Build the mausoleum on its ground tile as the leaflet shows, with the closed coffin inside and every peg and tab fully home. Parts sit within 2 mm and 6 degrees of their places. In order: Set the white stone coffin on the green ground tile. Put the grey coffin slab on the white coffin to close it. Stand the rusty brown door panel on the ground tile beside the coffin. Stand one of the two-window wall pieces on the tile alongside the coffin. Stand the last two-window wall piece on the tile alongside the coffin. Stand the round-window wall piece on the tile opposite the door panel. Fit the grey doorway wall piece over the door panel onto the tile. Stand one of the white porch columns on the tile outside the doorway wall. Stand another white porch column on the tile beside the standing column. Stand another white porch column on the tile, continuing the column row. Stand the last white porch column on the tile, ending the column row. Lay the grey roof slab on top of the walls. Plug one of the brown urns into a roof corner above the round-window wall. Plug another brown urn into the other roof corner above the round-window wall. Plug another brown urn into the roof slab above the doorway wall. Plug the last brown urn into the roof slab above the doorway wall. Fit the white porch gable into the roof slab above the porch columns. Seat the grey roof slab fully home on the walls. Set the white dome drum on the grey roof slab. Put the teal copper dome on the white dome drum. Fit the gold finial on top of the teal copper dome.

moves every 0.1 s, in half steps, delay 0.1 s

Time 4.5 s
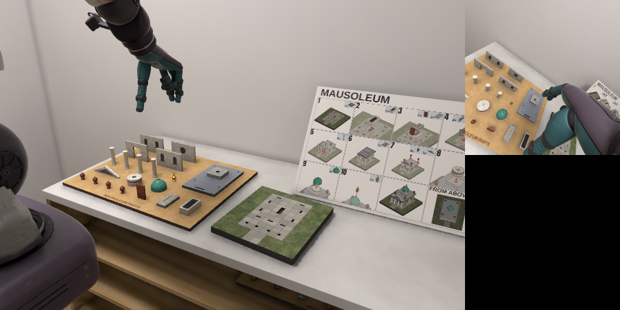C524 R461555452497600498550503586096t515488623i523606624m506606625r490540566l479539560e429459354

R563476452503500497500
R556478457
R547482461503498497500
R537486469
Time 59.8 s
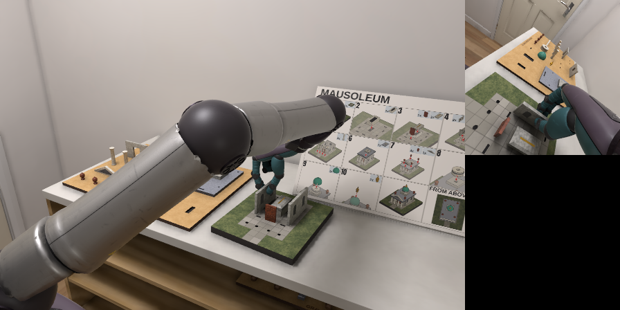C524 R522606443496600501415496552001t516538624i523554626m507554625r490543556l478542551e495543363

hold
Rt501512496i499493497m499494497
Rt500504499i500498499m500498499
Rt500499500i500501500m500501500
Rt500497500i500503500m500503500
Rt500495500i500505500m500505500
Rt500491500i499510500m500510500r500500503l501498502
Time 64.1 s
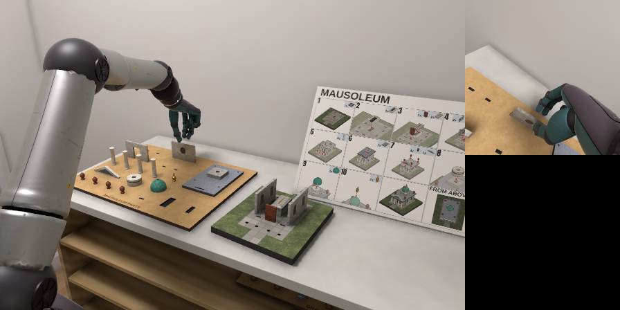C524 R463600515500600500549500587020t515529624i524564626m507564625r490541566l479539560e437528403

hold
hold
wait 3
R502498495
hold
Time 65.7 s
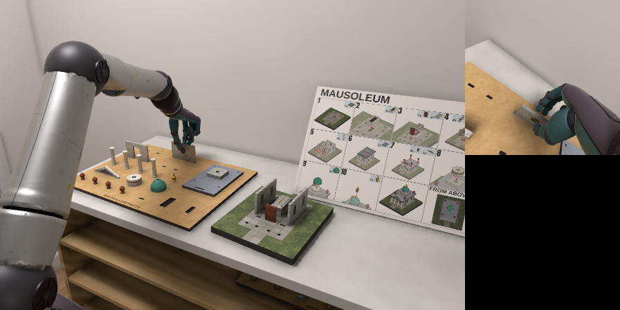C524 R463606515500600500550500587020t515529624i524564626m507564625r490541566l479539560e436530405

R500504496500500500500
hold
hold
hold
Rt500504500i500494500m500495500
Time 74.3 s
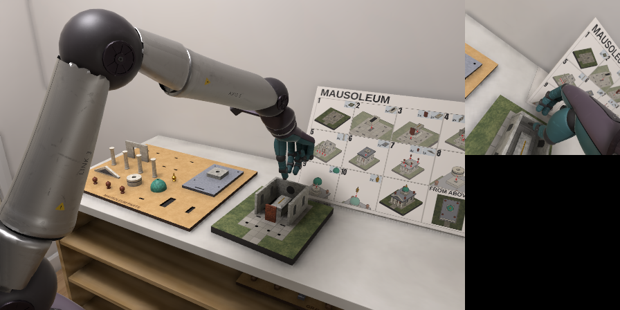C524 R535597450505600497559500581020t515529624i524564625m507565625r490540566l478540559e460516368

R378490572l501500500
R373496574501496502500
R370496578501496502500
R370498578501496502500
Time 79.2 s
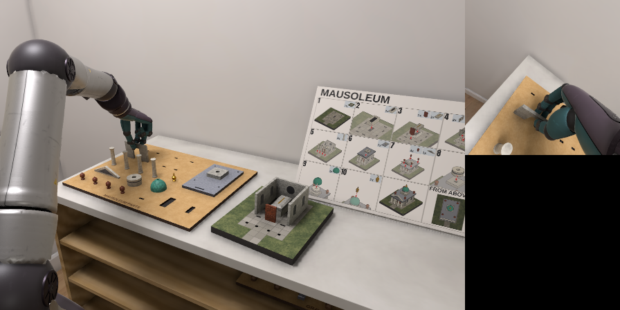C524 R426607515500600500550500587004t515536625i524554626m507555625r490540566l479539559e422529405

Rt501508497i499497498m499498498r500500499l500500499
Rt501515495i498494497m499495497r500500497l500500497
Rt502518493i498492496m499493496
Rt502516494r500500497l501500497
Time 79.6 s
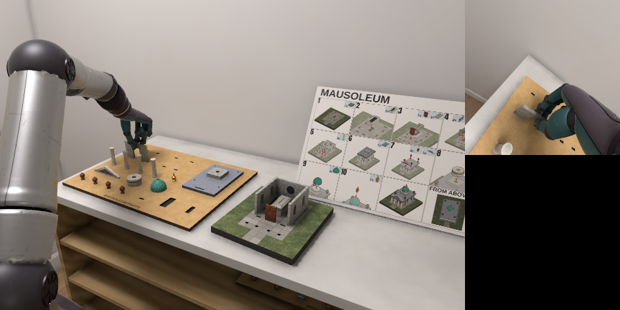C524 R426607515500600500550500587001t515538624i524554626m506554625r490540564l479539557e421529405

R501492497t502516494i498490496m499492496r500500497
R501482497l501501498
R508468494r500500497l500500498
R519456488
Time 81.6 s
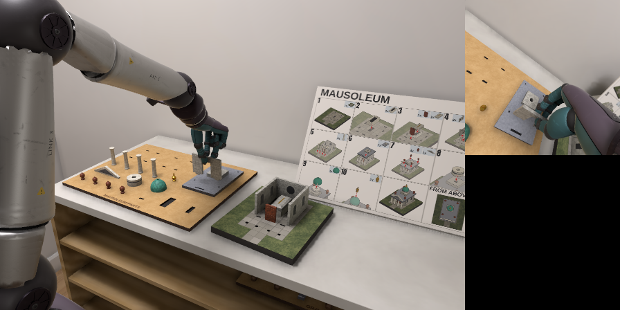C524 R489596464502600502553498585001t515538624i525553625m505554625r490542556l478541551e439509365

R591440391500502500500
R588438390502502499500
R590448387
R592460384501502497500
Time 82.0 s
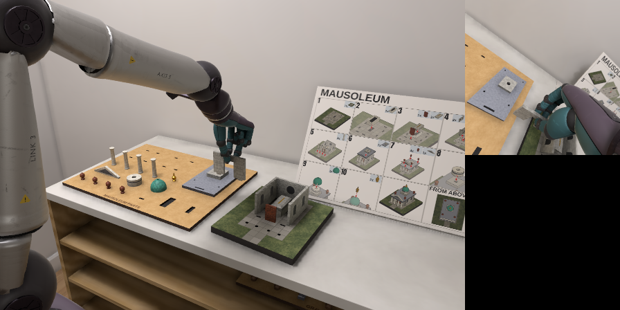C524 R502588449502600502554497584001t515538624i525553625m505554625r490542556l478541551e438508358

R592476384t501516494i497489496m500493497r500501500
R590490387
R577508403500502500500
R556528427
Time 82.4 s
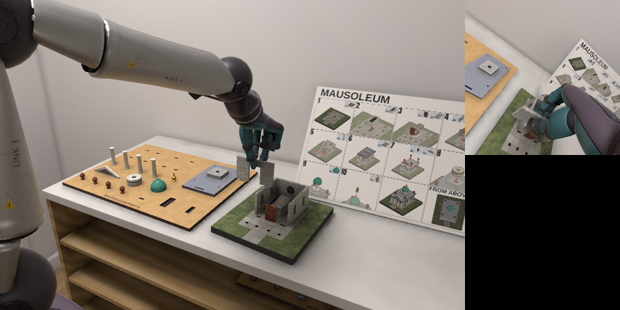C524 R516584432503600502555497584001t514538624i524553626m506554625r490543556l478541551e437507353

R535552453
R516576476
R506586489
R502580495
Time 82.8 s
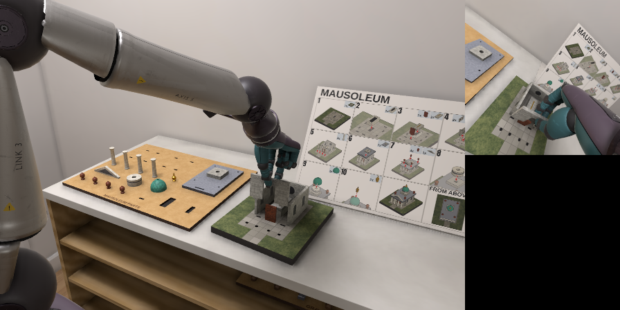C524 R522592424502600502555497583001t514538624i524552626m506554625r490543556l478541551e440507353

R501558497
R499534498
hold
hold
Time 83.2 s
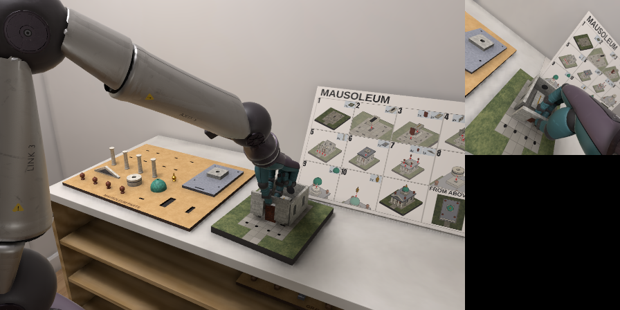C524 R523602424502600502555497583001t514538624i524552626m506554625r490543556l478541551e445509354

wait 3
Rt503516494m500491496
R497498499
hold
hold
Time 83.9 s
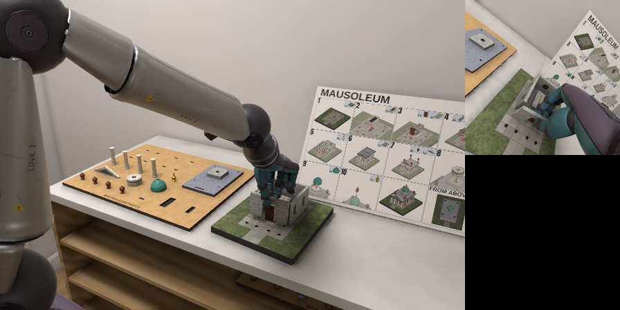C524 R522602424502600502555497583001t515538624i525552626m507554625r490543556l478541551e445509354

R500500500501510497500
R501500502501518497500
R501498502501518497500
R501498502501512497500
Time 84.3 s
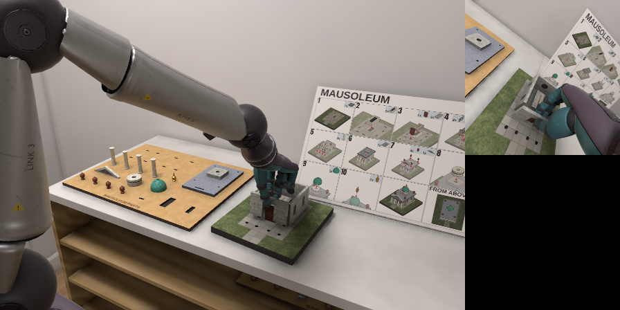C524 R523602424503600502560496580001t515538624i525552626m507554625r490543556l478541551e444508355

hold
hold
hold
hold
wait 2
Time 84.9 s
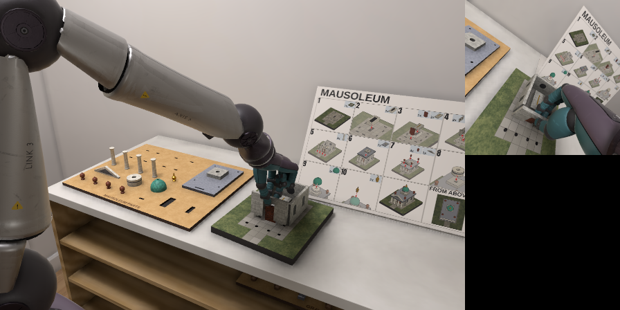C524 R523602425504600503563495578001t515538624i525552626m507554625r490543556l478541551e443508355

R498500496
Rt504516494i496489495m499492496
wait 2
R499502498500498500500i498490496
R502504499
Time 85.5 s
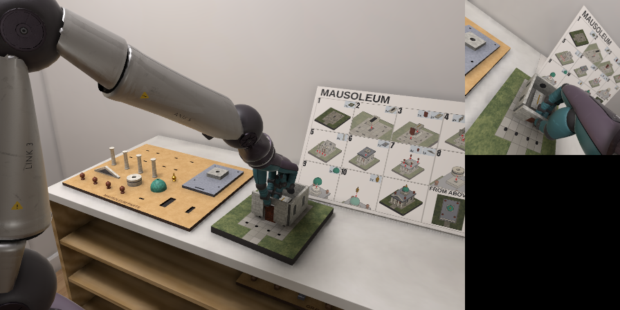C524 R523602425504600503563495578001t515537624i523553625m507554625r490543556l478541551e443508355

R503504503
R505502507
R506500508
R505500507
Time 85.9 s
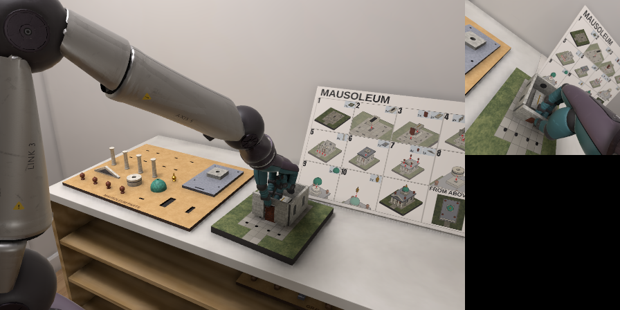C524 R523603425504600503562495578001t516537624i524553626m507554625r490543556l478541551e444509356

R503502503
R501504502
R500504500
R499506498
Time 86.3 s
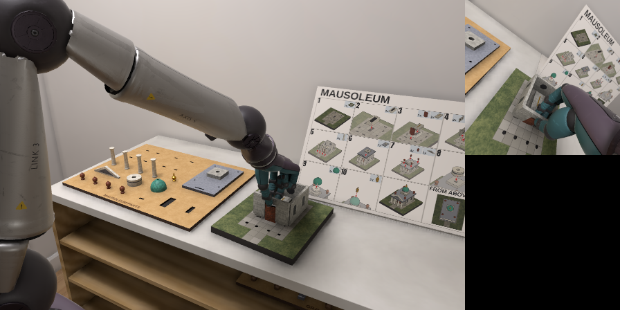C524 R524603426504600502562495578001t516537624i524553626m507554625r490543556l478541551e445509356

R499506498
R499508498
R499510498
hold
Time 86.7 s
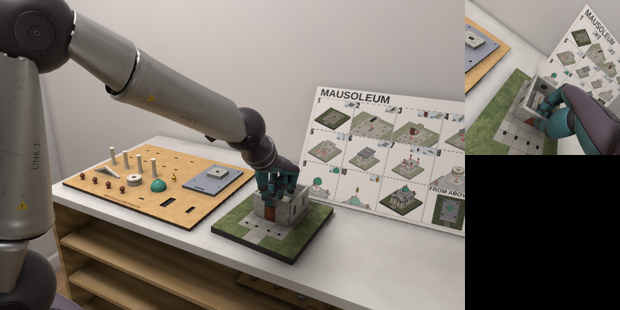C524 R524604426504600503562495578001t516538624i524553626m507554625r490543556l478541551e446509356

R500510496
hold
hold
Rt502516494
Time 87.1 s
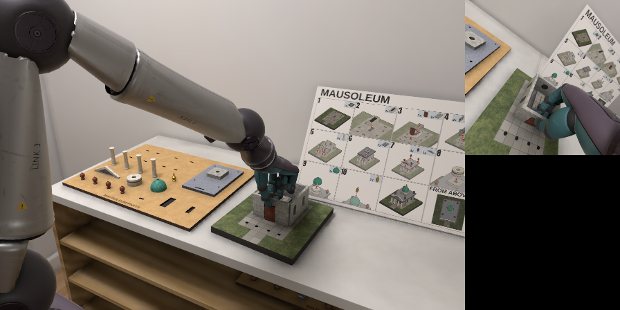C524 R523604427505600503562495579001t516538624i524553626m507554625r490543556l478541551e446509357

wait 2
R502502495
R502498495
R503494497
R503490497
R501490497
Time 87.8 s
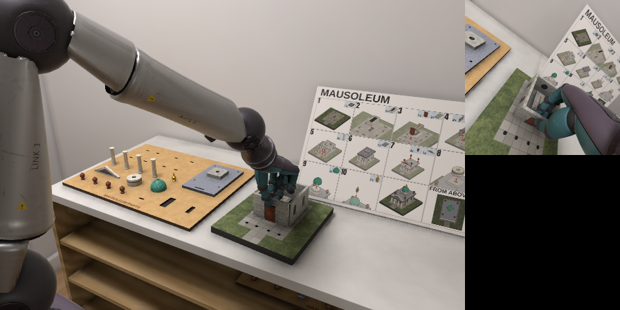C524 R524604426504600502562495578001t515538624i524553626m507554625r490543556l478541551e445509356

hold
hold
hold
hold
hold
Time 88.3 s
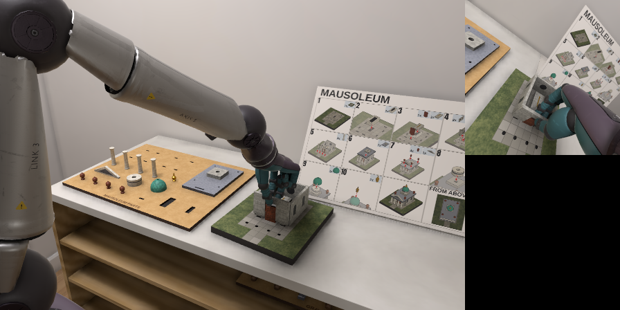C524 R524603426504600503562495578001t515538624i524553626m507554625r490543556l478541551e445509356

R499500498500496500500
R498500501502492499500
R498502501
hold
R499504498500498500500
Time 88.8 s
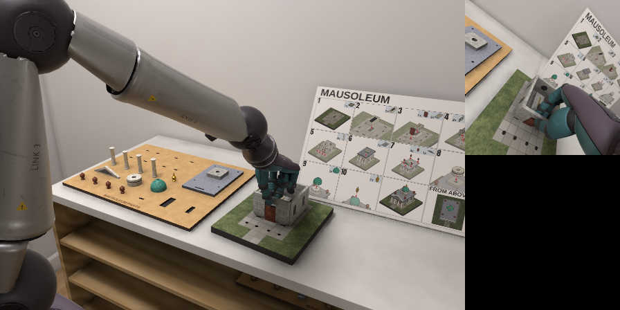C524 R524603427504600503559495580001t515538624i524553626m507554625r490543556l478541551e446509356

R499506498
R499508498
R499508498
R499508498
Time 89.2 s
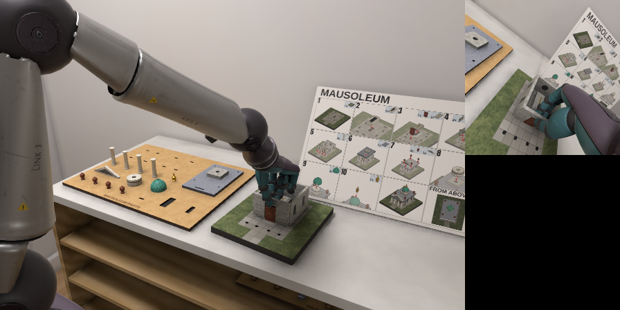C524 R524604427504600503559495581001t515538624i524553626m507554625r490543556l478541551e446509356

R499506498
hold
hold
Rt502512496i498492497m499494497
Rt501504499i499497499m500498499
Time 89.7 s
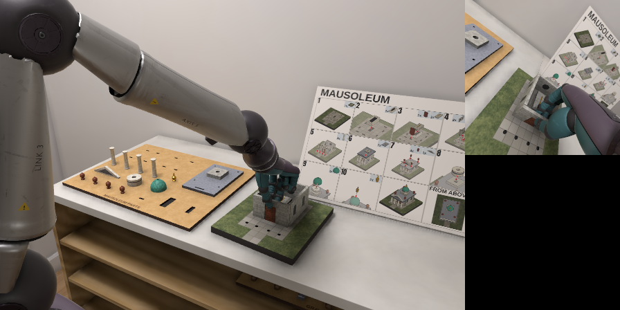C524 R524605426504600503559495581001t515537624i523553626m507554625r490543556l478541551e447509356

Rt500499500i500501500m500501500
Rt500497500i500503500m500503500
Rt500495500i500505500m500505500
Rt500490500i500512500m500511500r500499502l500499504
Rt500494500i500510500m500508500r500498506l500499503
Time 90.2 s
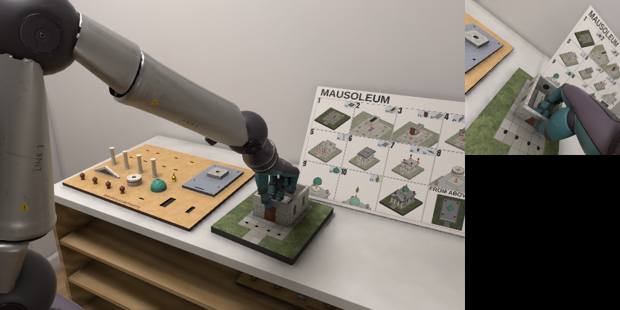C524 R524605427504600503559495581010t515533624i523557626m507558625r490543556l478541551e447509356

Rt500498500i500506500r500499505l501498506
Ri500501500l500500503
Rr500500502l500500503
Rr500500502
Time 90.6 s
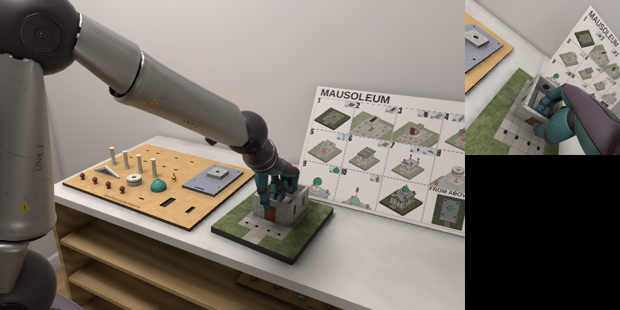C524 R524605427504600503559495581021t515529624i523565626m507565625r490541562l478540557e447509356

Rr500500502l500500502
R499494498r500500502l501500501
R499478498l501500501
R496458500r500499501
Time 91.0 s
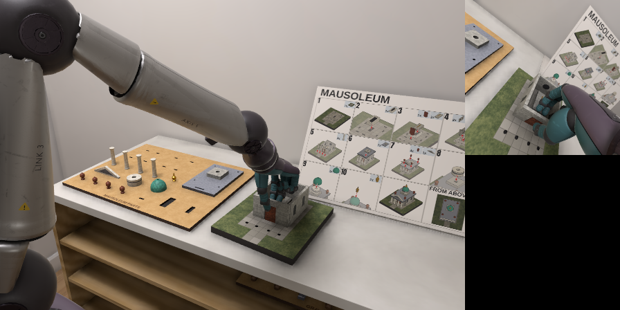C524 R524605427504600503559495581021t515529624i523565626m507565625r490541565l479540559e447509356

R486444508r500499501l500499501
R470442521500498500500
R441454542r500500501
R415468561499496503500
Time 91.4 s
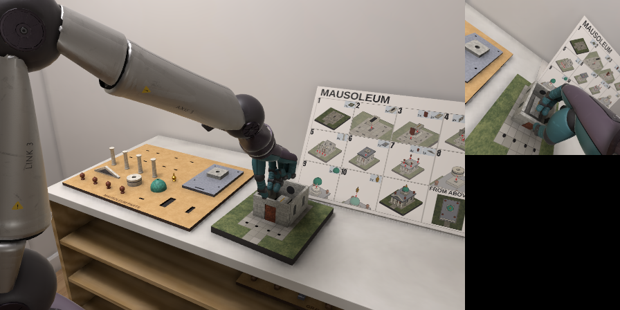C524 R520596429504600503558495581021t515529624i523565626m507565625r490540566l478539560e441508355

R394482579499496503500
R384492585499496503500
R379496589498496501500
R377498590498496501500
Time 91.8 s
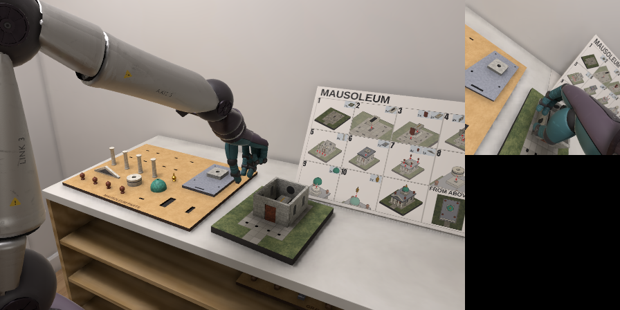C524 R503594442503600502557497582021t515529624i523565626m507565625r490540566l478539560e436507355

R377498590499494503500
R377498590
R377498590501494502500
R378498592501496502500
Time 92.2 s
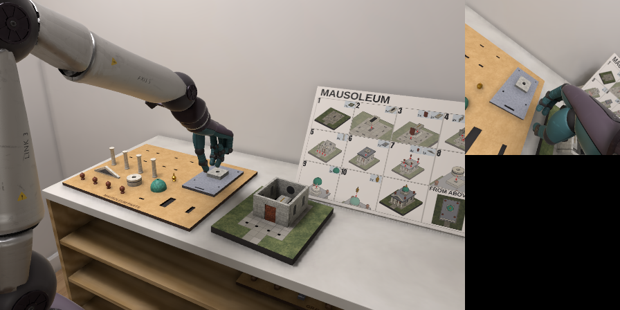C524 R486594454502600501555498584021t515529624i523565626m507565625r490540566l478539560e434507357

R377500590501496502500
R379500589499496503500
R379498589499496503500
R381500588499494503500
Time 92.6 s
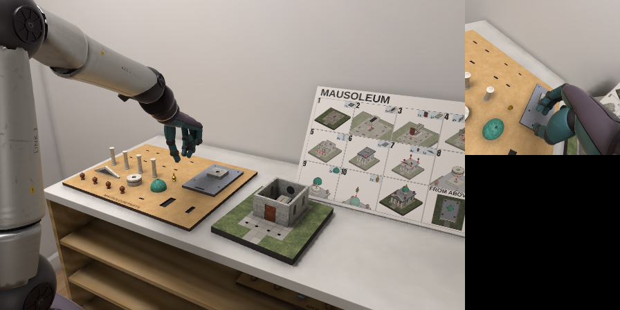C524 R467594469501600501553499585021t515529624i523565626m507565625r490540566l478539560e433508363

R387508584
R402520571501496502500
R430532551e495518552
R458538528
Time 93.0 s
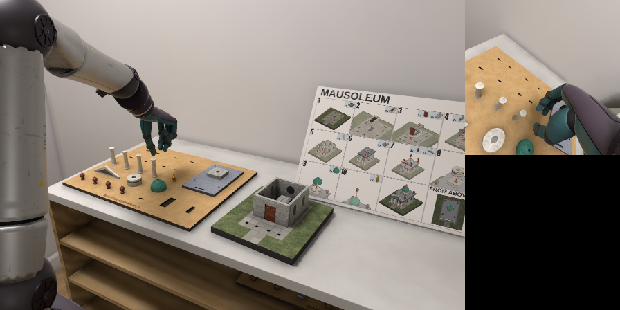C524 R448597483500600500550500586021t515529624i523565626m507565625r490540566l478539560e430511375

R481528512
R493516503
hold
hold
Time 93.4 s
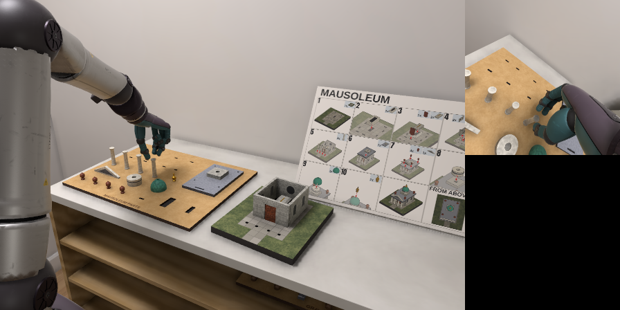C524 R445601484500600500550500586021t515529624i523565626m507565625r490540566l478539560e430512378

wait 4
R503496497
hold
hold
R501498497
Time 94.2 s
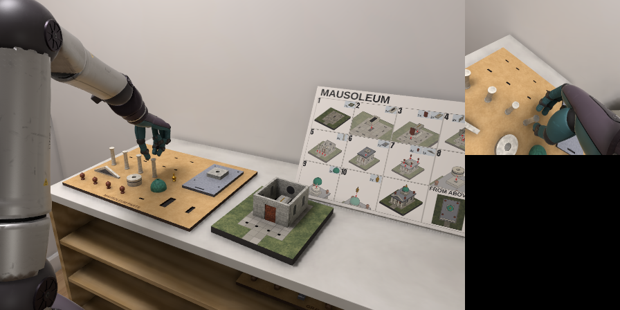C524 R445601484500600501550499586021t515529624i523565626m507565625r490540566l478539560e431512378

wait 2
R501510497
R502522499
R501532497
R501534497
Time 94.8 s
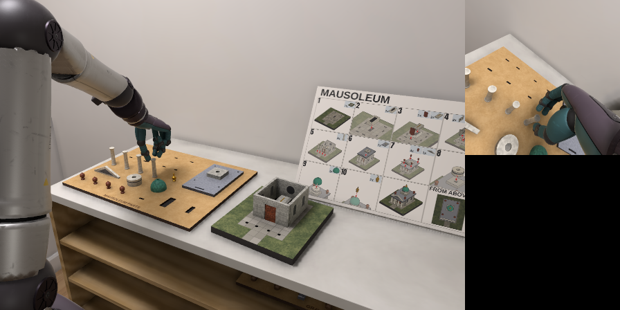C524 R446603485500600501550499586021t515529624i523565626m507565625r490540566l478539560e431513378

R499526498
R499514498500498500500
hold
hold
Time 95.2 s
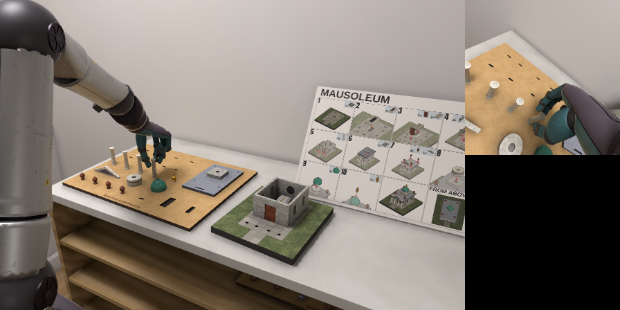C524 R445607485500600500550500587021t515529624i523565626m507565625r490540566l478539560e430513380

R501498497500500500500
hold
Rt500504500i500494500m500495500
hold
Rt500504500i500493500m500495500
Rt500504500i500494500m500495500
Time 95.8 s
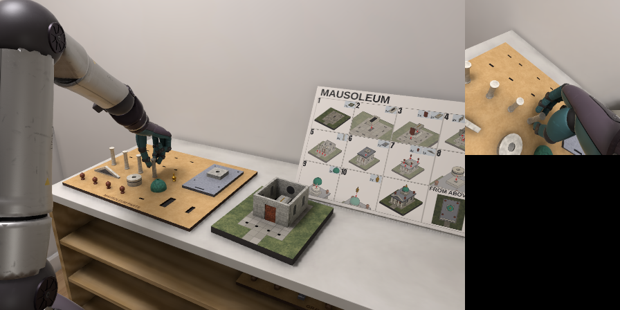C524 R445607485500600500550500587013t515532624i524560626m507561625r490540566l478539560e430513381

Rt500504500i500494499m500495500
Rt500504500i500493499m500495500
Rt500502500m500494500
Rt500503499i500499499m499498499
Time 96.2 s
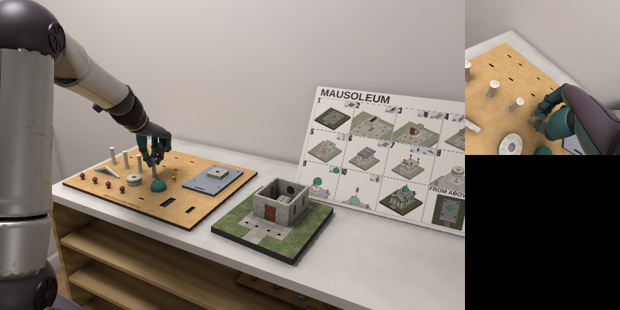C524 R445607485500600500550500587005t515535625i524554626m507556626r490540566l478539560e430513381

Rt501509497i499498499m499497498r500500498l501500498
Rt502515495i498496498m499495497r500500497
R501496497i498494497m500494496r500500497l501500497
R501490497t500508497i499495498m500495497r500500497
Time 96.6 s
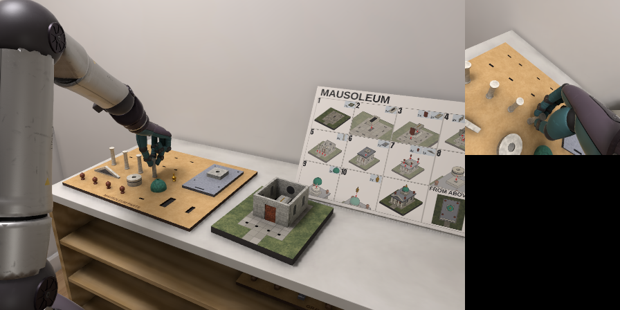C524 R445607485500600500550500587002t515537624i524553625m506555626r490540564l479539558e430513381

R502478495r500500497l501500497
R507462491m499494498r500500497
R518448482r500500497l500500498
R540442462500502500500r500500497l500500498
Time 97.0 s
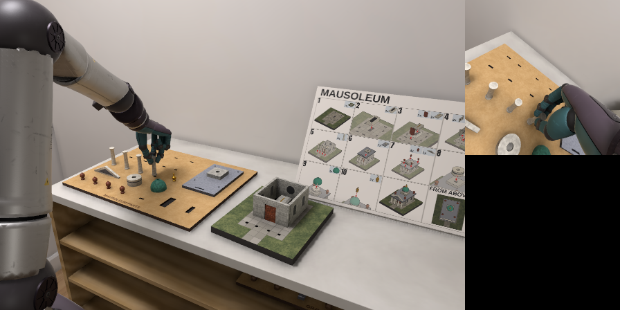C524 R446603484500600500550500587001t515537624i524552625m506555625r490540560l480539555e431512378

R564446441
R586460419r500501498l500501498
R599472409502502499500
R605486402
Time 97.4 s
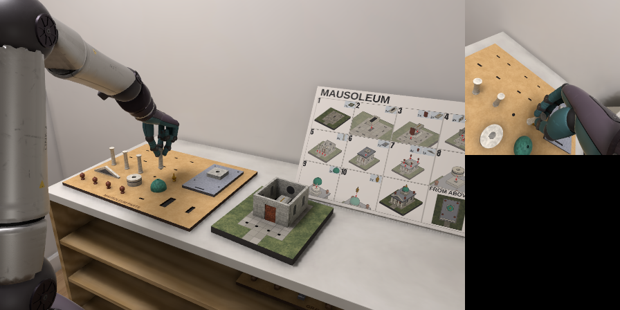C524 R456596475500600500550499586001t515537624i524552625m506554625r491540558l479540552e432509367

R608492401501504497500r499501499l500501499
R608496399
R608496399
R608496399501502497500r500502499l500501500
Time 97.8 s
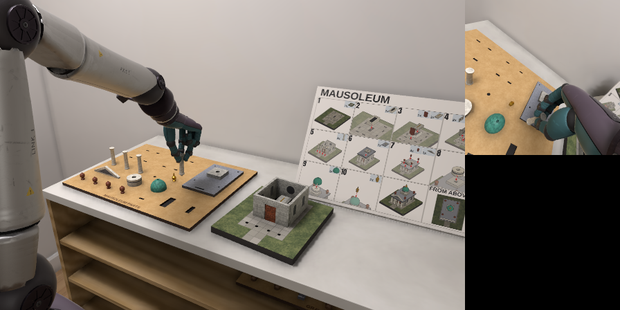C524 R471594462501600501552498586001t515537623i524552625m506554625r490541557l478541551e433508360

R608498399501502497500
R608498399501502497500
R608498401501504497500
R608498399
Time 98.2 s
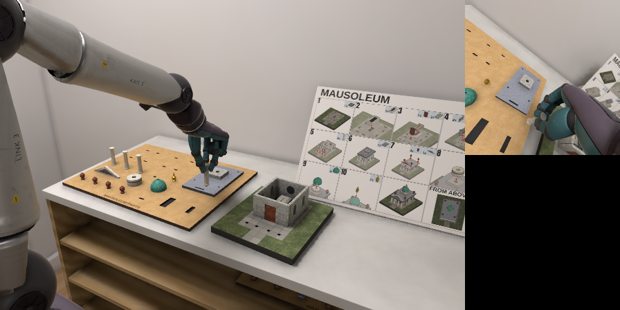C524 R490594445502600502553497585001t515537623i524552625m506554625r490543556l478542551e432507352

R608498399
R608496399501502497500
R608496401
R606500402501502497500
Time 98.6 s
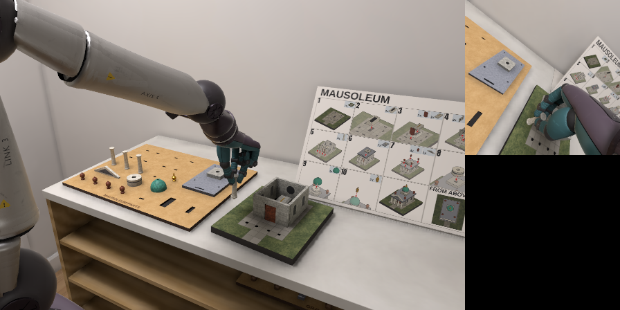C524 R505594432503600502554497584001t515537623i524552625m506554625r490543556l478542551e433507351

R602506406501502497500t499508498m500494497
R586518419
R567530437
R541542459
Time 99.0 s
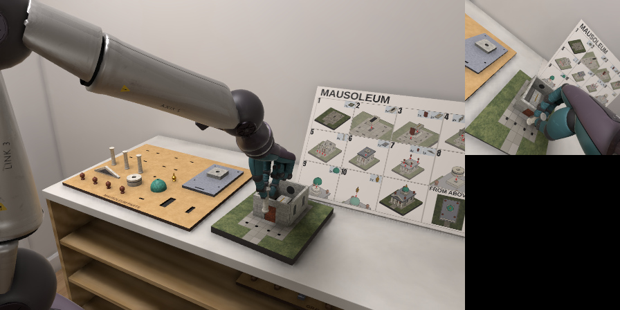C524 R521595418504600503555496583001t515537624i524552625m506554625r490543556l478542551e437507352

R521544478
R507534491
hold
hold
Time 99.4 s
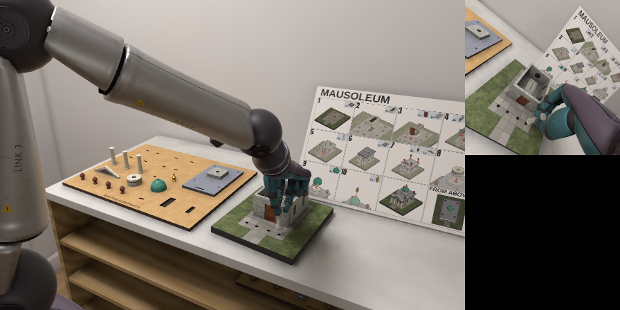C524 R527601413504600503555496583001t515537624i524552625m506554625r490543556l478542551e443508353

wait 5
R497500499
hold
hold
hold
R500500500497500499500
